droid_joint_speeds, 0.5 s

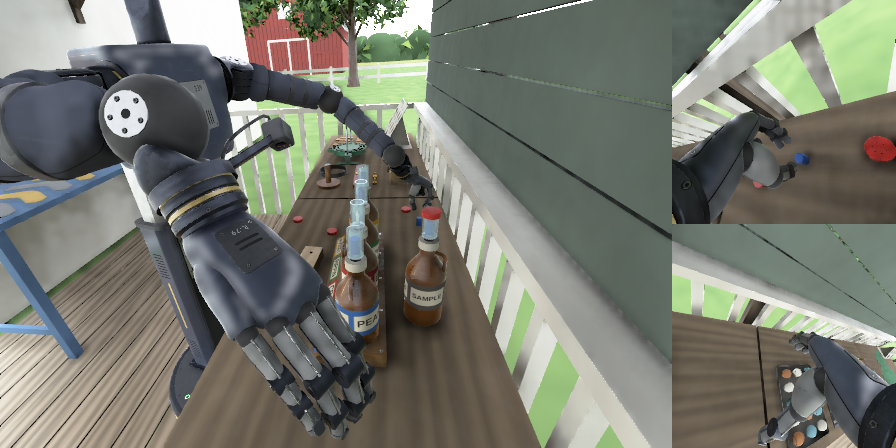R joints 91 65 -90 86 66 -62 44, 631 -440 347, 0 0 -100, 95 -30 0, 96, tips 15 -26 115, 21 120 115, 4 120 116, -13 121 113, -28 116 93. L joints 66 52 -99 71 40 -49 90, 607 449 79, 0 -1 -100, -76 -66 1, 29, tips 15 -25 124, 23 -69 125, 6 -69 125, -10 -40 66, -22 -39 59. Torso joints 784. Base. Camera 753 -597 583, -37 80 -48, 92 39 -6

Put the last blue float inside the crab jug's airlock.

[0.00, 0.00, 0.00, 0.00, 0.00, 0.00, 0.00, 0.00, 0.000, 0.000, 0.000, 0.000, 0.000, 0.000, 0.000, 0.000, 0.000, 0.000, 0.000, 0.000, 0.000, 0.000, 0.000, -0.03, -0.06, -0.05, -0.10, -0.02, 0.07, 0.06, 0.70, 0.000, 0.000, 0.000, 0.000, 0.000, 0.000, 0.000, 0.000, 0.000, 0.000, 0.000, 0.000, 0.000, 0.000, 0.000, 0.002, 0.000, 0.000, 0.000]
